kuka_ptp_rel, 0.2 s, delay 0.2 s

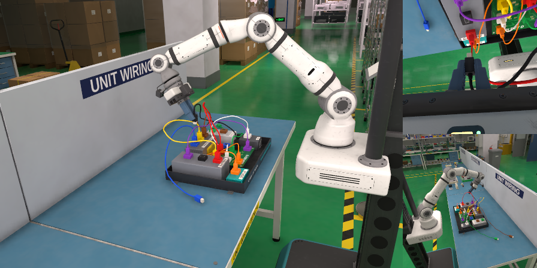R joints -22 41 72 17 97 -153, 534 259 242, -57 8 -82, -14 -99 0, 14. Torso joints 495. Base. Camera 25 1320 636, 38 -85 -37, -92 -40 -4

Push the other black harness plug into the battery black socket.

PTP_REL {A1 -0.90, A2 1.36, A3 3.72, A4 -0.69, A5 -4.90, A6 -2.22}
GRIP(0.0)
